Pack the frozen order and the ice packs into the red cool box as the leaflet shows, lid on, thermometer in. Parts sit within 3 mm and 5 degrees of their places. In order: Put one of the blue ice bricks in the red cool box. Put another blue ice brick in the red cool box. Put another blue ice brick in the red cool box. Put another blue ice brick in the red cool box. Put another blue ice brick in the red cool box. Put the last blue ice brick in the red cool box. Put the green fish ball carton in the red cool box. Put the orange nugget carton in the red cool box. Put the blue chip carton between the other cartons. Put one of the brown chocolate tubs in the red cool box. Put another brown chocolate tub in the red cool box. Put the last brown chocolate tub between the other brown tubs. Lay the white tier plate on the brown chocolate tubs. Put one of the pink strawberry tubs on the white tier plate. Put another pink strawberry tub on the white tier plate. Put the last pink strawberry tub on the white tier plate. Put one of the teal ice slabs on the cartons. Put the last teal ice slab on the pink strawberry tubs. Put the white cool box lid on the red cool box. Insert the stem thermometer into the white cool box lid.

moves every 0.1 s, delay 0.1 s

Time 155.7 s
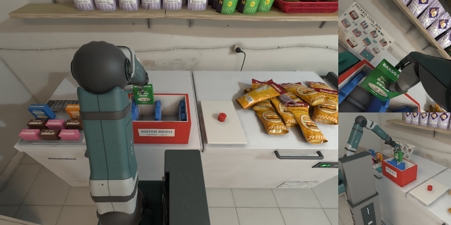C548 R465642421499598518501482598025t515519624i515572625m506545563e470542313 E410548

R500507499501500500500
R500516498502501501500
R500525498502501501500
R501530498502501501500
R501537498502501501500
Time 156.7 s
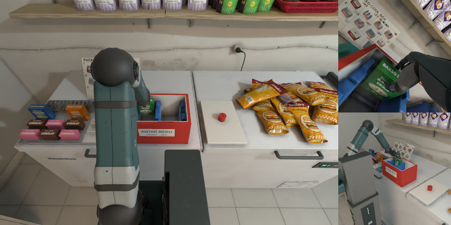C548 R465669421498597523502477597025t515519624i515572625m506545563e470553329 E410548

R500519503
R500515501
R500513500
R500513500
R500512500
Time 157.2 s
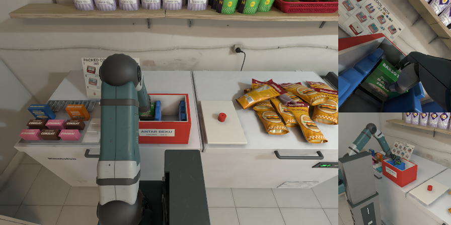C548 R465680422498597523502477597025t515519624i515572625m506545563e470560336 E410548

R500510499
R500505499
hold
hold
R500501500t501514497i501488497
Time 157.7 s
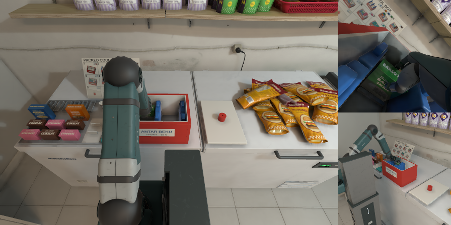C548 R465684422498597523502477597025t515519624i515572625m506545563e470563339 E410548

Rt500499500i500499500
Rt500498500i500502500
Rt500496500i500503500
Rt500494500i500506500m500499503
Rt500495500i500506500m500500506
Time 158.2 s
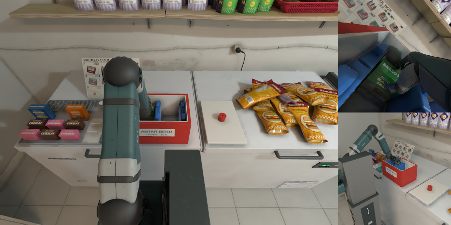C548 R465684422498597523502477597029t515516624i515575625m506545563e470563339 E410548

Rt500498500i500506500m500500506
Ri500506500m500500506
R500495501m500499505
R500488501i500506500m500499504
R500479501t501501500m500500503
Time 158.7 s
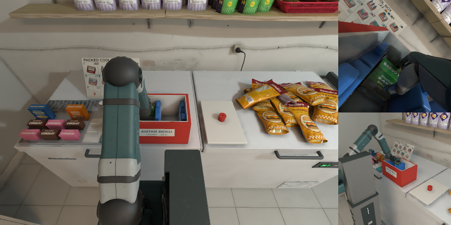C548 R465684422498597523502477597034t515513624i515578625m506544571e470563338 E410548

R500470500
R500461499
R500453497i500505499
R500454498499500500500
R501463500496500499500i500499500
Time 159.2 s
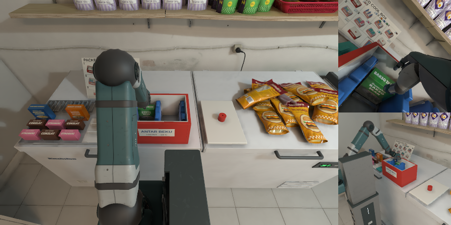C548 R465667421498597523502477597035t515513624i515583625m506544574e470552328 E410548

R502475504492500499500i500497501
R502486509487500499500i500496501
R502493511484500499500
R503496511484500499500
R504497511484500499500
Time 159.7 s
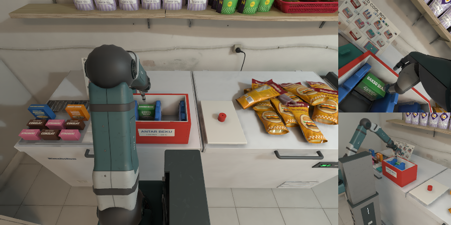C548 R466655423499600506502494600034t516514624i515580626m506544574e470548323 E410548

R503497511484500499500
R503497510485500500500
R503498509487500500500
R502499506491499500500
hold
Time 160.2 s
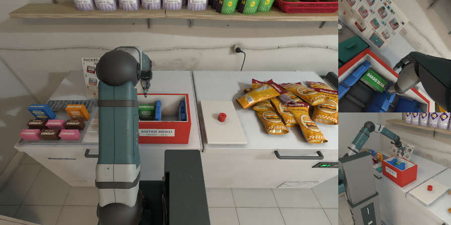C548 R468654427499598478502522597033t516514624i515580626m506544574e471556332 E410548

R500499500499500500500
hold
R500500500
B502500500
B508500500
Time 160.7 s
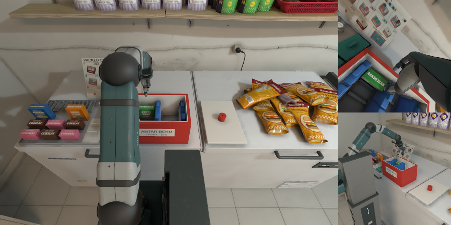C548 R468654428499597474501526597033t516514624i515580626m506544574e471558334 E410548

B517500500
B526500500
B534500500
B542500500
B549500500
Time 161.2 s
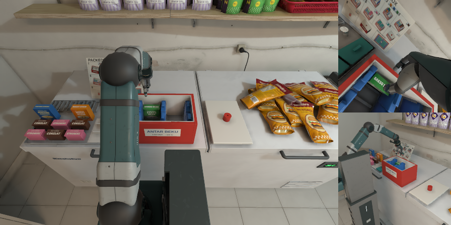C548 R468654428499597474501526597033t516514624i515580626m506544574e470558334 E410548

B556500500
B561500501
B565500501
B568500500
B570500500
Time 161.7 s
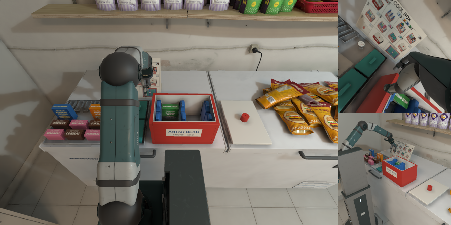C548 R468654428499597474501526597033t516514624i515580626m506544574e471558334 E410548

B570500500
B570500500
B568500500
B566500500
B562500501
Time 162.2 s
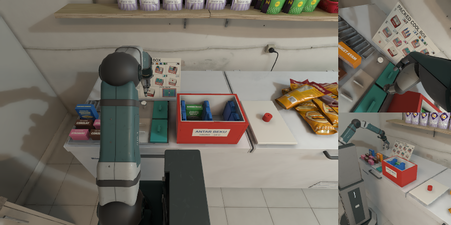C548 R468654428499597474501526597033t516514624i515580626m506544574e471558334 E410548

B557500501
B551500500
B544500500
B536500500
B528500500
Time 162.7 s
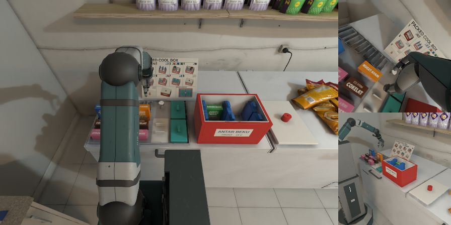C548 R468654428500597474501526597033t516514624i515580626m506544574e471558334 E410548

B519500500
B510500500
hold
hold
hold
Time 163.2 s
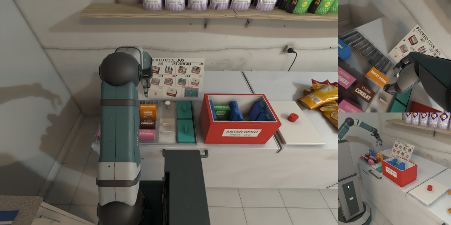C548 R468654428500597474501526597033t516514624i515580626m506544574e471558334 E410548

hold
R499507500t500494500i500506500
R499515501
R497526501
R496534501500501501500
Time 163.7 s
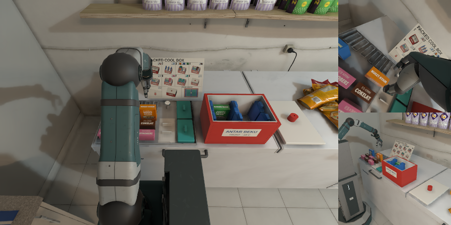C548 R468657428499597474501526597039t516510624i515584626m506544574e471559335 E410548

R497537500
R498535500
R499527500
R499518500
R500509500
